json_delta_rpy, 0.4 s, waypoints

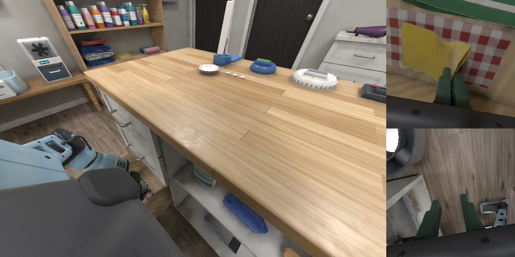R 240 -459 499, 0 -1 -100, -100 0 0, 31. L 271 469 235, -12 0 -99, 99 0 -12, 3. Base. Head 42 42. Camera 261 56 1044, 55 50 -67, 67 -74 0

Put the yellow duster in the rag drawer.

{"right": {"position": {"x": 0.0, "y": 0.0, "z": -0.1}}, "left": {"position": {"x": 23.9, "y": 1.0, "z": -22.9}, "rotation": {"roll": 0.3, "pitch": -3.2, "yaw": -0.1}, "grip": 0.00}}
